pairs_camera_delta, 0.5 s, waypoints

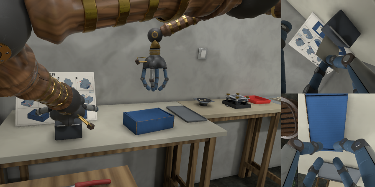R 77 -33 1144, 0 99 16, 27 -15 95, 41, tips 0 -30 179, 31 0 178, 0 31 179, -30 0 178. L -307 74 866, -32 19 93, 10 98 -17, 0, tips 0 6 176, 116 0 177, 0 -8 178, -115 0 177. Base. Camera 457, 5 -97 -24

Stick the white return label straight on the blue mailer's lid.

R: position x=-1 y=+0 z=+0 rotation rx=+0.0 ry=+0.1 rz=-0.1 grip=+1 thumb thumb_x=+0 thumb_y=-1 thumb_z=+0 index index_x=+0 index_y=+0 index_z=+0 middle middle_x=+0 middle_y=+0 middle_z=+0 ring ring_x=+0 ring_y=+0 ring_z=+0 | L: position x=+71 y=-12 z=+42 rotation rx=+0.2 ry=-1.5 rz=-0.5 grip=+1 thumb thumb_x=+0 thumb_y=-10 thumb_z=-6 index index_x=+0 index_y=+0 index_z=+0 middle middle_x=+0 middle_y=+22 middle_z=-15 ring ring_x=-1 ring_y=+0 ring_z=+0 | base forward=+0 left=+0 turn_left=+0.0
